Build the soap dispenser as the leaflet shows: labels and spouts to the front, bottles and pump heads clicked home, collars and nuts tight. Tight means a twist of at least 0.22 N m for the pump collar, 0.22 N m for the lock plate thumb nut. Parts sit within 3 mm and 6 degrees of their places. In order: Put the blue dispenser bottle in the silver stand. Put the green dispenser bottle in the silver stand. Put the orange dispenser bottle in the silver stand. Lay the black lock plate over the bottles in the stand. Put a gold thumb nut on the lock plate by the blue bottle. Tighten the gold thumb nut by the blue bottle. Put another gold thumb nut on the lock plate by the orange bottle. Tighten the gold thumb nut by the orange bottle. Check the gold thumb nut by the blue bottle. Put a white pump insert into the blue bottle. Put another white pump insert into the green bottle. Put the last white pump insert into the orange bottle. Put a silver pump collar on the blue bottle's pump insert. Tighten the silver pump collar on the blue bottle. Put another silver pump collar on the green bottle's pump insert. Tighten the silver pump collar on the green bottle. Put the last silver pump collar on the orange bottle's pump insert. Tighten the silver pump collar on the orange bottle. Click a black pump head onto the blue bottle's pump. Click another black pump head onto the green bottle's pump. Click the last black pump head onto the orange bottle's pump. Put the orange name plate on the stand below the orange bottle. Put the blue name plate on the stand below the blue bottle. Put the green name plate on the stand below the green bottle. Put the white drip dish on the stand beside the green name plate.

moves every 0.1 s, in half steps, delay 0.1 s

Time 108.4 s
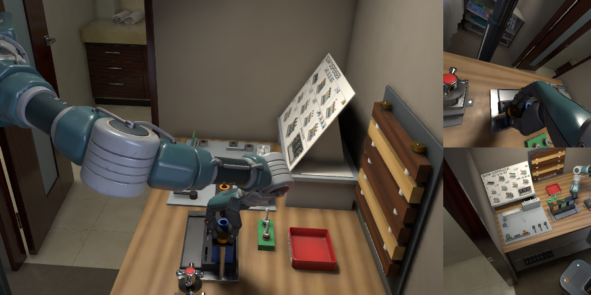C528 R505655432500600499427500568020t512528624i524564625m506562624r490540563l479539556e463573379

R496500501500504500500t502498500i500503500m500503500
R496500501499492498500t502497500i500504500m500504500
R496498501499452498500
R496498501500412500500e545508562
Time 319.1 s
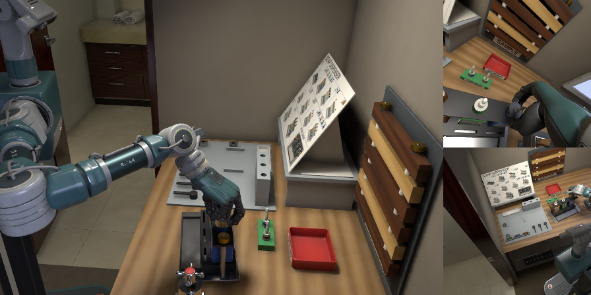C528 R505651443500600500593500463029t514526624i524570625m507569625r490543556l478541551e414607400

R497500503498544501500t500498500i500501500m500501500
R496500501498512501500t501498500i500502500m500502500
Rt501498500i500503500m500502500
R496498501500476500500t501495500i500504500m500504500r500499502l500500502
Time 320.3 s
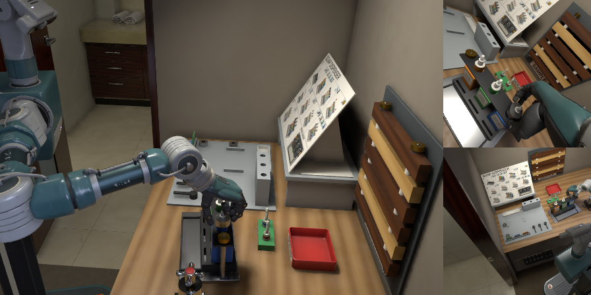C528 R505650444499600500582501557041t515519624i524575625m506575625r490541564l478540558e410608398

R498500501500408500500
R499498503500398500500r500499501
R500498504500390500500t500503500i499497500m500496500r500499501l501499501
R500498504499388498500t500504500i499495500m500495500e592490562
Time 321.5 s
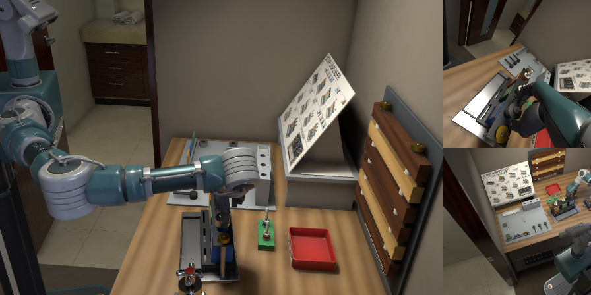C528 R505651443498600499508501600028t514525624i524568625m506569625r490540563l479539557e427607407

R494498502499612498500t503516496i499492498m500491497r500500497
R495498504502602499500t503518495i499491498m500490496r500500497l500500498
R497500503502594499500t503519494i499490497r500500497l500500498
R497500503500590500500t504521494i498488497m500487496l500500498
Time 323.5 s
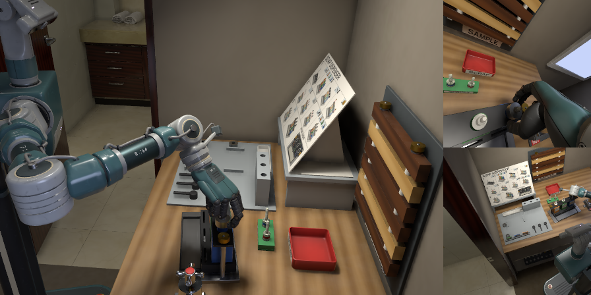C528 R505651444499600500587501451041t515519624i524574625m507575626r490540564l478539556e419606402

R495498498500400500500r500500502
R497496499499402498500l500500502
R499498503501406497500r500500501
R499498503501412497500
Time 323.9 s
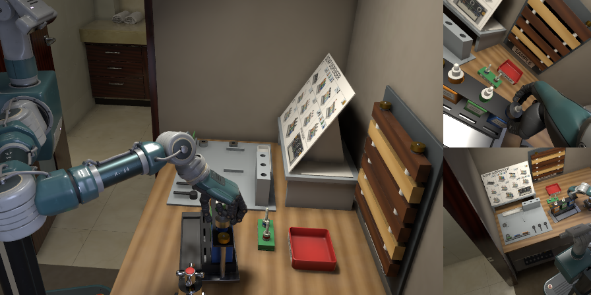C528 R505651444498600500598502521041t515519624i524574625m507575626r490540566l478539559e410609397

R500498500501414497500e506496504
R500496500502412499500
R498496501500410500500
R497500503499404498500
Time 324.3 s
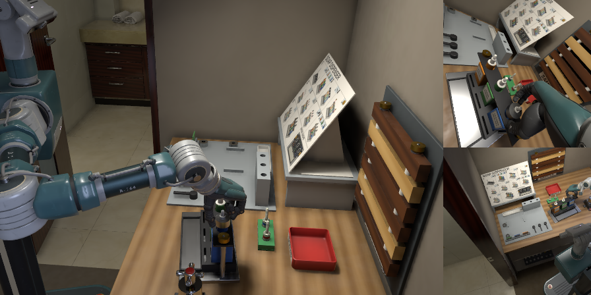C528 R505651443498600500571501570041t515519624i524574625m507575626r490540566l478539559e412608398

R499500503499394498500m500499500e573488541
R499498503500388500500t500505500i500495500m500494500
R499496503502388499500
R497498503502416499500m500494500
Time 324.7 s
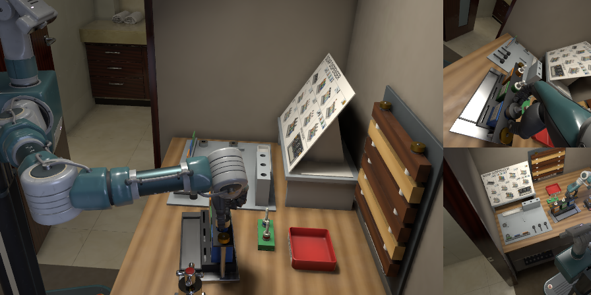C528 R505651443499600500490500600034t515522624i524571625m507571626r490540566l478539559e431606410

R497498503500462500500t500504500i500495500m500495499
Ri499498500m499497499
R494498500t501512498i499495499m499495498r500500497l501501498
R496500501498528501500t502520495i499492498m499492497e477496483
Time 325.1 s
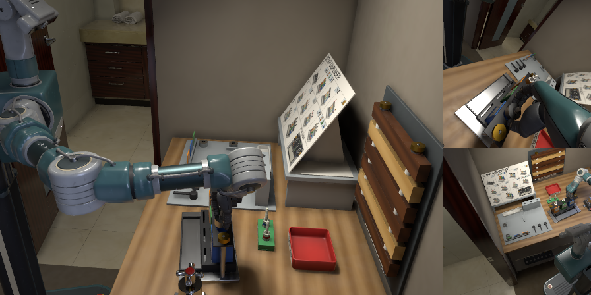C528 R505651443499600500474499596031t515522624i524569626m506568625r490540566l478539559e435606413

R496500501498574501500r500500497l501501497
R494498500500604500500t503520494i499491497m500491496r500500497
R494498500500612500500t503520494i498490497r500500497l500500498
R497500503500608500500r500500497l500500498
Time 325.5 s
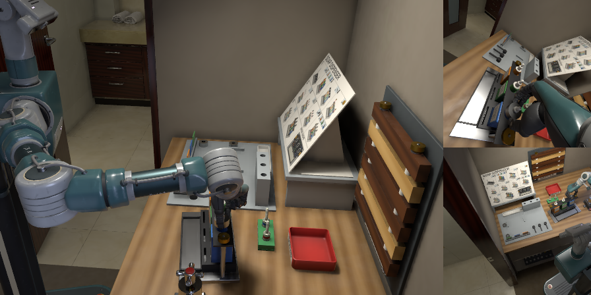C528 R505651443498600499529501596028t514525624i524568625m506568625r490540562l479540556e424607405

R498498505499598498500m500490497r500500497l500500498
R497498503499592498500l500501498
R497498503500590500500r500501497l500501498
R498498505500588500500
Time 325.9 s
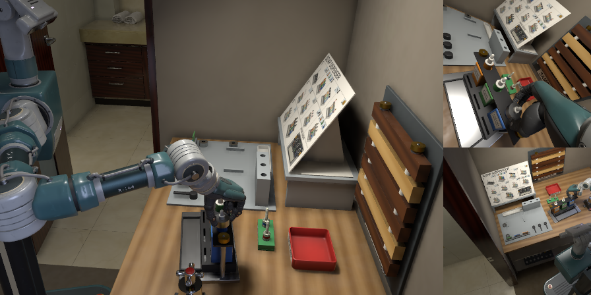C528 R505651443498600500585501553028t514525624i523568625m506568625r490540559l479541553e411609398

R498498505499588498500l500501498e501492502
R498498505499592498500r499501499
R498498505500596500500t502514497i499493499m500493498
R498500505498602501500t501504499i500498499m500498499r500500501l500500501e556478528
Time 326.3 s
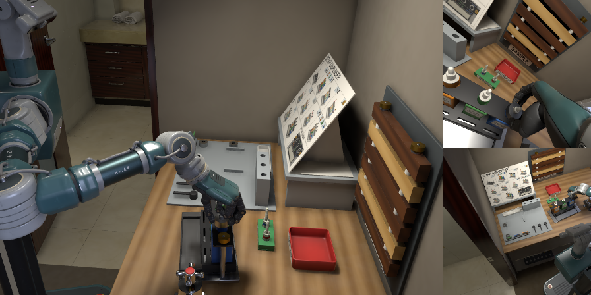C528 R505651443499600501598501480028t514525624i523569625m506568625r490542557l478542551e413607399

R498498505498600501500t500499500i500501500m500501500r501499501l500499501
R498498505498562501500t500499500i500501500m500501500
R497498503498522501500t501498500i500502500m500501500
Rt501498500i500502500m500501500
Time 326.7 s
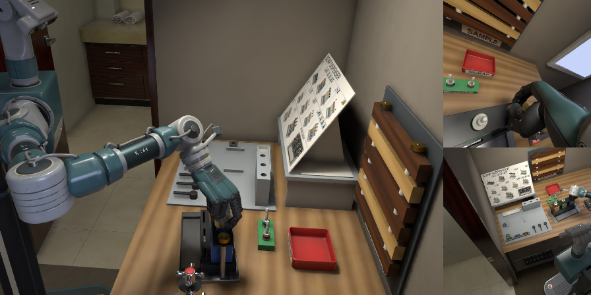C528 R505651444500600500579500438032t513523624i524570625m506571625r491541558l478541552e422604404

R496498501500490500500t501496500i500504500m500503500
R499500503500450500500t500497500i500502500
R498500501500410500500
R496498500499398498500
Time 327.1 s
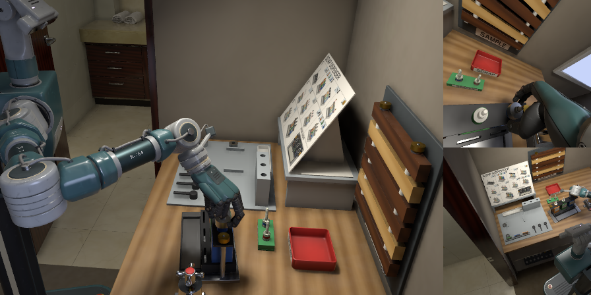C528 R505651444499600500591501459039t514520624i524573625m506574625r491541558l478541552e419605402

R497496499501402497500r500500501l501500501
R500498500501408497500r500500502
R501498502501412497500l500500502
R498498501501414497500t501500500i500501500r499500502l500499504
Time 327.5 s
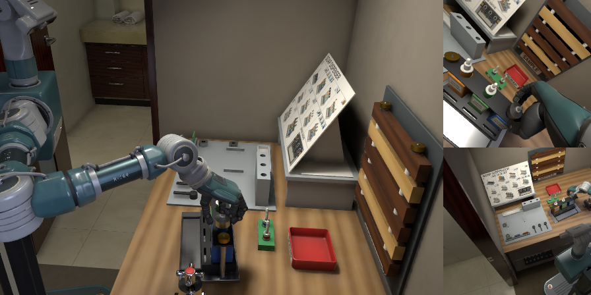C528 R505652444499600500593501536039t514519624i524573625m506574625r491541559l479541553e409609397

R498496501499412498500m500501500r499498503e521490511
R498498501499410498500t501499500r500498503l500499504
R499496503500404500500r500499503l501499503
R499500503500394500500t500500501m500499500r500501504
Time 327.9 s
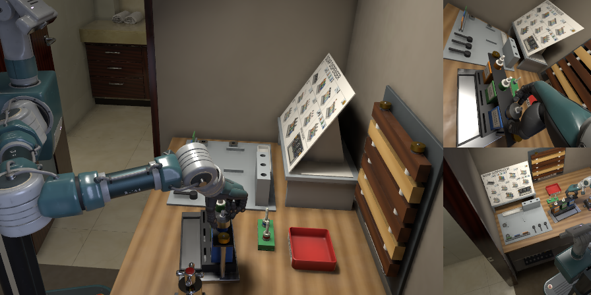C528 R505651443499600499558501581041t515519624i524574625m506575625r490539563l478540558e414608399

R499498503502388499500t500504500i500496500m500495500
R499498503502388499500t500505500l500500501e592490568
R497498503500416500500t500505500i500496500m500495500
R495496504499460498500t500504500i500496500m500495500
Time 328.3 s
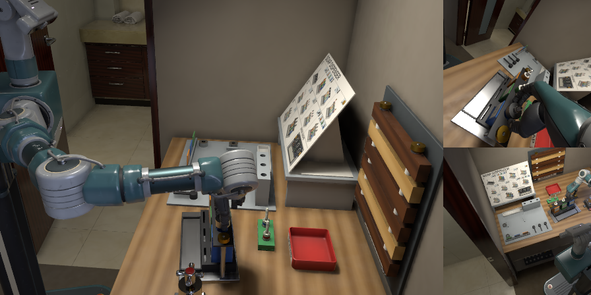C528 R506651444499600500477499597033t515522624i524571625m506570625r490540566l479539560e434605413

Rt500499500i500496500
R494498500498500501500t500502500i500501500m500499500
R498500501498530501500t501511498i499497499m500496498r500500499l500500499
R499500503498574501500t502521495i499494498m500493497r500500497l500500497
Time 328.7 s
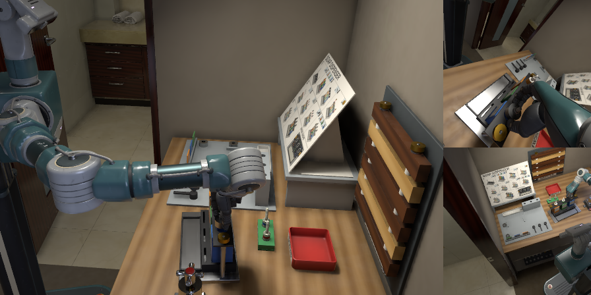C528 R505651444499600500475500597032t515522625i524569625m506568626r490540566l479539560e435605413

R496498500498604501500t502524493i499490498m499490496l501500497
R494498500500612500500r500500497
R494498502502608499500t503522494i499488498m499488496r500500497l501501498
R497498503501600497500i498488497m500488496l500500498
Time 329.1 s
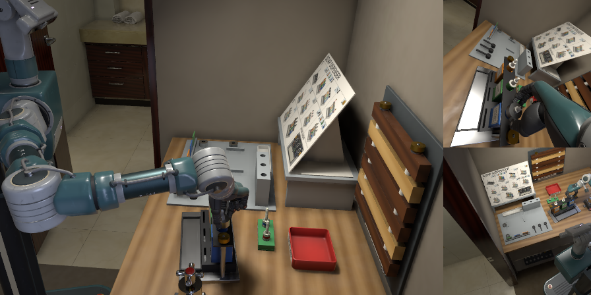C528 R505652443498600500555501583028t514525624i524568625m506568625r490540562l479539556e416608400

R497498503499592498500i498489497r500500497l500500498
R497498503500588500500r500500497l500500498e470498490
R497498503500588500500
R498498505498590501500r500501498l500501498
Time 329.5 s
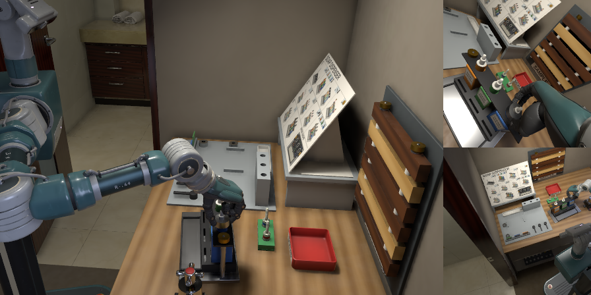C528 R505652444499600500592501539028t514525624i524568625m506567625r490540559l479540554e409609397

R498498505498592501500
R498498505498594501500t503516496i499493498m500492497
R497498503498602501500t501505499i500498499m500498499r500499500l500500501e556478528
R497498503498600501500t500499500i500501500m500501500r500499501l500499501
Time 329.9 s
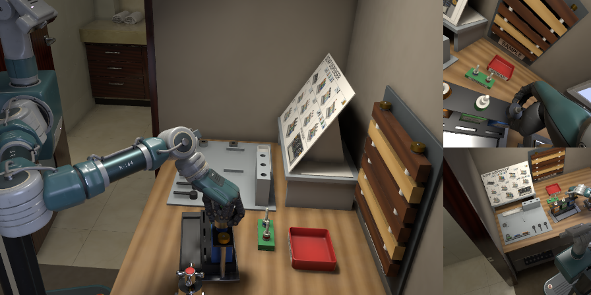C528 R505652444499600501592501461029t514525624i524568625m506568625r490540558l479541553e416606401

R497498503498562501500t500498500i500501500m500501500
R497498503498522501500t500498500i500502500m500501500
Rt501498500i500502500m500501500
Rt501495500i500505500m500504500r500500502l500500501
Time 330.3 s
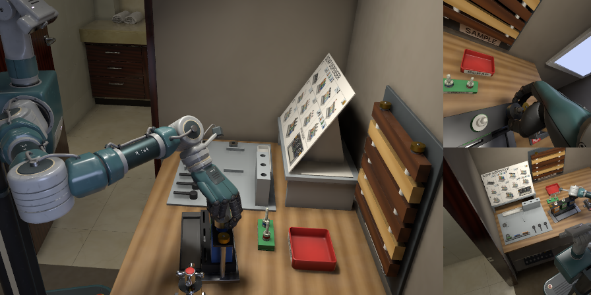C528 R505651444500600500578500437033t513522624i524570625m506571625r491540559l478540553e422604404

R497500503500500500500t501496500m500505500r500500503l500500503
Rt501498500
R498498501m500501500r500500502l500500503
R498498501500470500500r500500502
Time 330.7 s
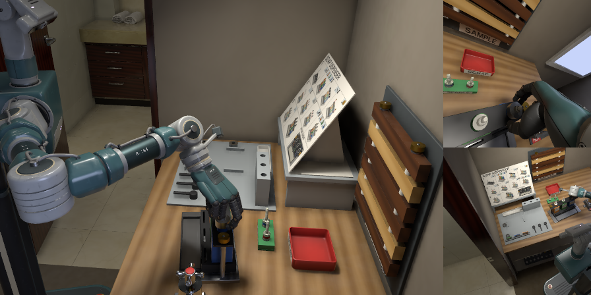C528 R505651444500600500578500437042t515519624i524575625m506575625r491540562l478540556e422604404

R498498501500426500500r500500502
R495498498500402500500r500500502l501500502
R495498498499400498500r500500502
R498496501501406497500
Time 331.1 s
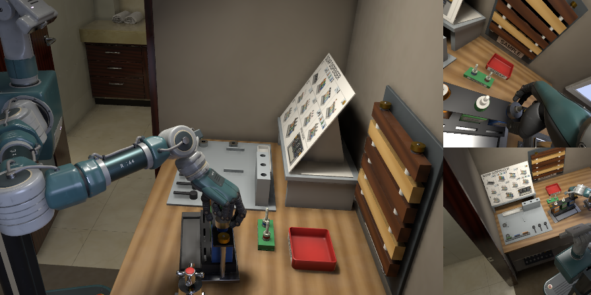C528 R505652444498600500599502486041t515519624i524575625m506575625r491539564l479539558e414607399

R501498502502410499500r500501501
R501498502501412497500r499501501
R498498501501412497500e511494507
R498496501499412498500
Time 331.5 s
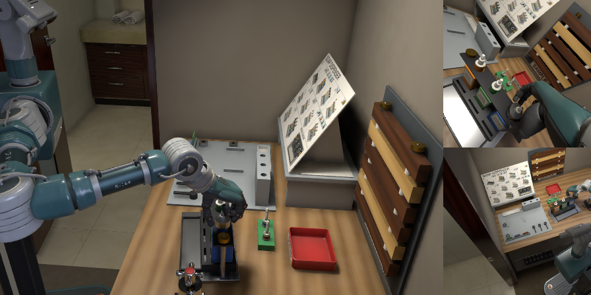C528 R505652444499600500582501558041t515519624i524575625m506575625r490540566l479540559e411609398

R498496501499408498500
R499500503500398500500
R499500503500392500500t500503500i500497500m500496500e585486549
R499498503500388500500t500505500i500496500m500495500
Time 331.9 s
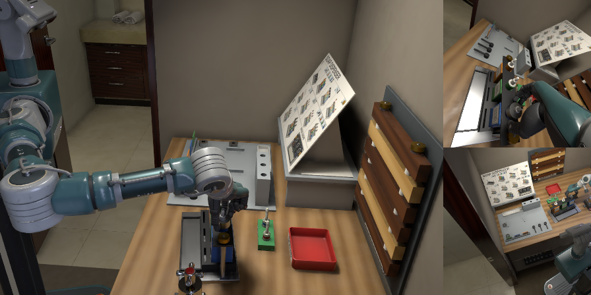C528 R505652443499600499522501598040t515519624i524574625m506574625r490540566l479540559e424606405

R497494503502398499500t500505500i500496500m500495500
R495498504502438499500t500504500i500496500m500495500
R494498502500478500500t500501500i500496500m500496500
Rt499500500i500496500m500499500
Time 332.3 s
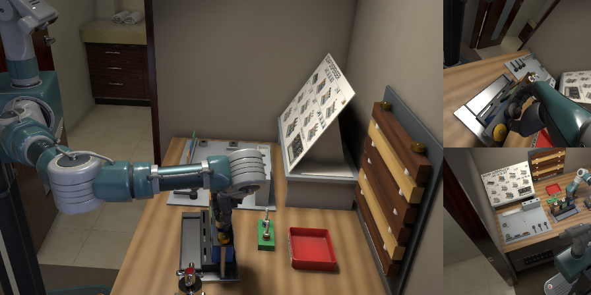C528 R505651444499600501473499596032t515522625i524569625m506569626r490540566l479540559e435606413

R496500501498510501500t500506499i499499500m500497499
R499500503498552501500t501515497i499496499m500493498r500500498l500500498
R496500501498592501500t502523494i498492498m500490496r500500497e425500443
R494498500500608500500t503524493i499491497m500490496l501500497
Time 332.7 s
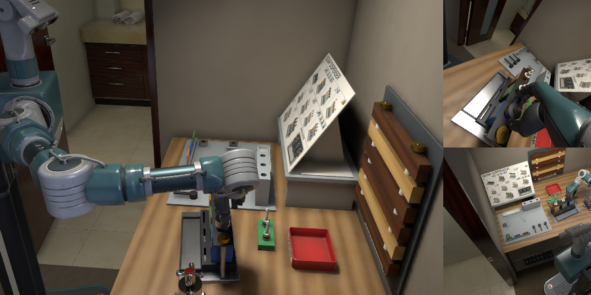C528 R506652443498600499509501600028t514525624i524568625m506567625r490540564l479540558e427606407

R494498502500610500500t503523493i499488497m500488495r500500497
R497498503499604498500r500500497l501501498
R498498505499596498500l500500498
R498498505500590500500t504523493i498489497r500500497l500500498
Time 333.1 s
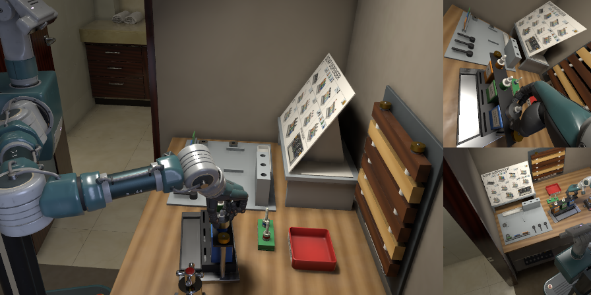C528 R505652443499600499570501572027t514525624i525568625m506567625r490540561l479540555e414608399

R497498503500588500500
R495498504499588498500t505523493r500501497l500501498
R496498506499590498500
R498498505500592500500t505522494i498490497m500488496e529480515
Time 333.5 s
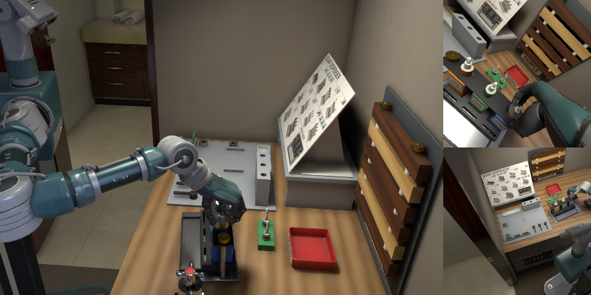C528 R505652443499600500599501514027t514525624i525568625m506567625r490540558l478541553e409609397

R498498505498598501500t502511498i499495499m500494498
R498498505498606501500t499500500i501500500m499500500r500499501l500499501
R498498505498582501500t500499500i500501500m500501500
R498498505498540501500t501499500i500502500m500501500
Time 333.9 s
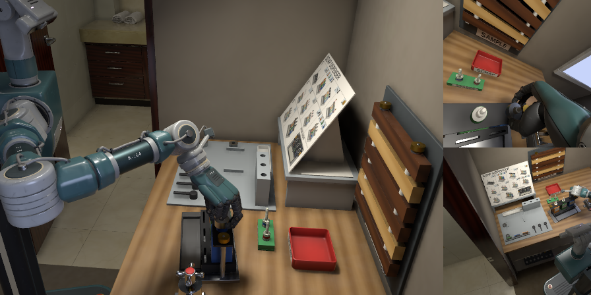C528 R505652444500600501584501445030t512524624i525568625m506569626r490540558l478540553e418604402

Rt501498500i499502500m500501500
Rt501497500i500503500m500502500
R496500501500470500500t501495500i500505500m500504499r500500503l501500502
R498500501500426500500i499504500m500505499r500500504l501499503
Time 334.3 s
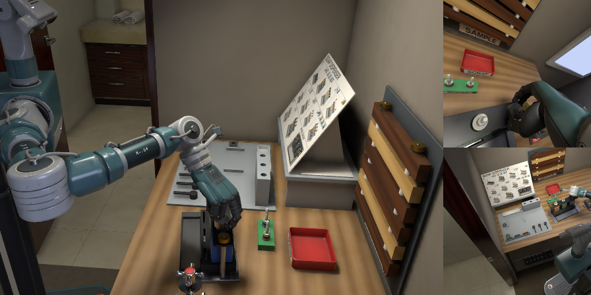C528 R505652444499600500583501444037t514521624i525572625m506573626r490540559l478540554e420604403

R497498499500402500500t501498500l501498503
R497496499499400498500m500501500r500500502l501499503
R498498501499406498500m500499500r500500502l500500502
R498498501501410497500r500500502
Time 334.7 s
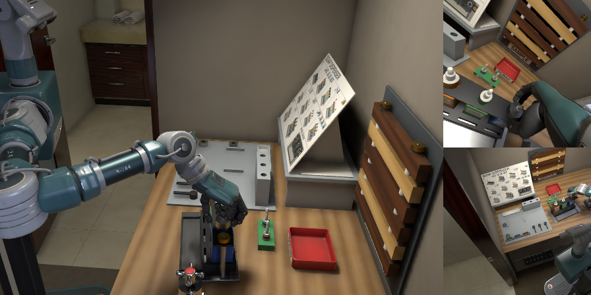C528 R505652444498600500600502504042t514519624i524575625m506576625r490539563l479538557e411608398

R498498501501412497500r500500502l500500501
R500496500501412497500l500500501e514494508
R500498500500412500500r500501501l500500501
R498496501500408500500r500501501
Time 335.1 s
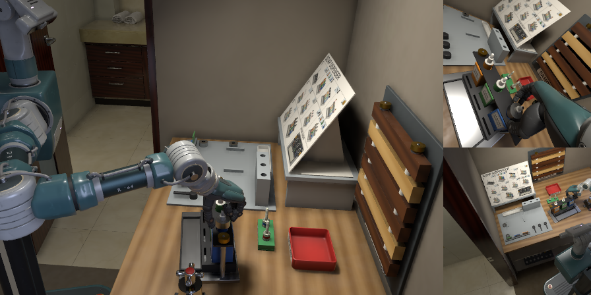C528 R505652443499600500577501564041t515519624i524575625m506575625r490539565l479539559e411608398

R497500503500400500500
R499498503501392497500t500503500i500497500m500497500e580486547
R499498503501388497500t500505500i500495500m500496500
R499496503502396499500m500496500
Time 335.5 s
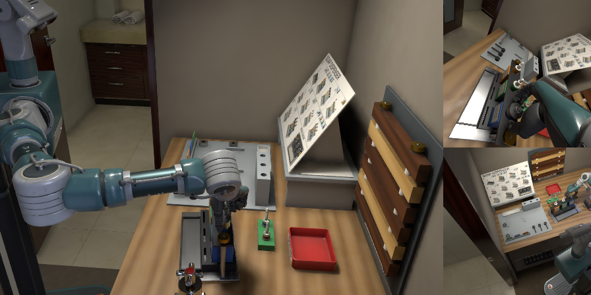C528 R506652443500600500501500600037t515521624i524572625m506573625r490540566l478539559e428605408

R497498503500438500500t500504500i500495500m500496500
R495498504498478501500t500501500i500495500m500496500
Rt500500499m500496500
R496498501498510501500t501506499i500498500m500499500
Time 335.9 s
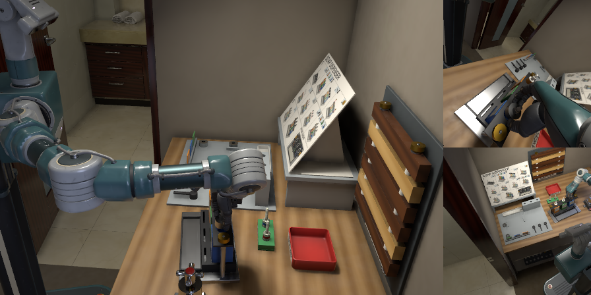C528 R505652444499600500473500596032t515522625i524568626m506569625r490540566l478539559e435605413

R498500501498552501500t502516496i499495498m500496498r500500498l501501498
R496500501500592500500t502524494i499491497m500493497r500500497e424506441
R494498500500610500500t503523494i498490497m500491497l501501497
R494498502500612500500i498489497r500500497
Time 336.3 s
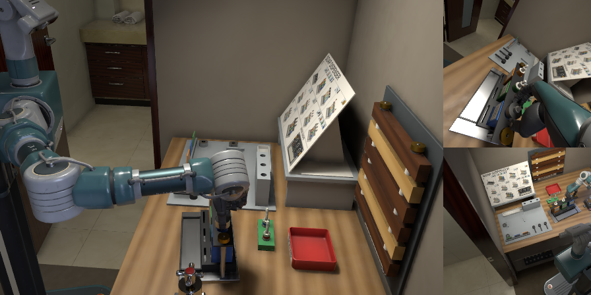C528 R505652443498600499529501596028t513525624i524568625m506568625r490540563l479540557e422606404

R497498503499604498500i498488497m500490497r500500497l500500498
R498498505501594497500l500500498
R498498505502590499500t505522494r500500497l500500498
R497498503500588500500
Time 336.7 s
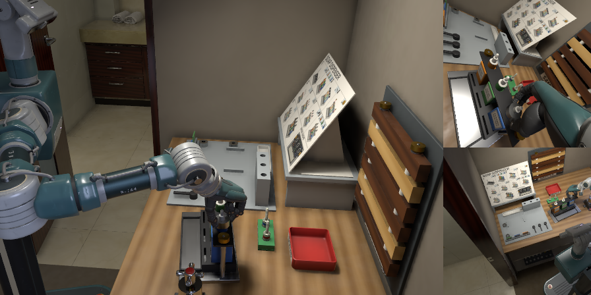C528 R505652443498600500585501553028t513525624i524568625m506568625r490540560l479540554e410608398

R496498506500588500500r500501497l500501498
R496498506500590500500e508490505
R498498505498594501500t505521494i498489497m500491497
R498498505498600501500t502510498i499495499m500495499
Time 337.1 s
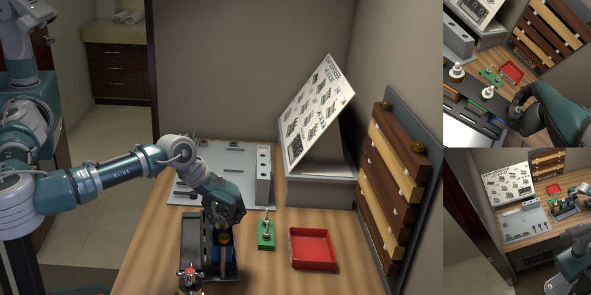C528 R505652443499600501600501498028t514525624i524568625m506568625r490541558l479541553e410608398

R498498507498606501500t499500500i500499500m500499500r500499501l500499501e561472532
R498498507497582499500t500499500i500501500m500501500
R498498505497540499500t501498500i500502500m500501500
Rt501498500i500503500m500501500
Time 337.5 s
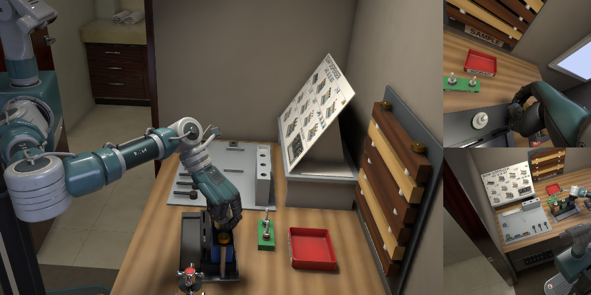C528 R506652444500600500579500439031t513523624i524569625m506570625r491540559l478540553e421603403

Rt501497500i500503500m500502500
Rt501496500i500504500m500504500r500500503l500500502
Rm500505499r500500504
Rt501498500m500503500r500499503
